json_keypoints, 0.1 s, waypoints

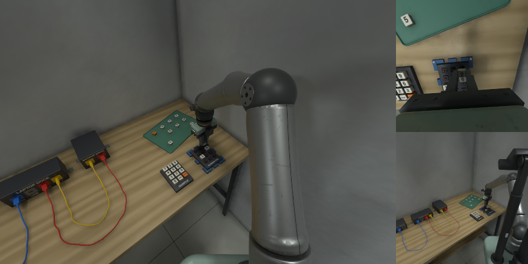R 583 127 52, 0 0 -100, 64 -77 0, 18. Base. Head 0 45. Camera 14 151 683, 71 0 -71, 1 -100 0
{"arm": {"points": [583.3, 127.7, 171.8, 571.4, 141.7, 51.8, 595.6, 112.8, 51.9]}, "base": [0.0, 0.0, 0.000], "head": [0.006, 0.784]}

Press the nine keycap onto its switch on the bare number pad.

{"arm": {"points": [583.1, 127.4, 153.3, 576.9, 134.6, 33.3, 589.7, 119.2, 33.4]}, "base": [-0.5, 0.4, 0.000], "head": [0.009, 0.781]}
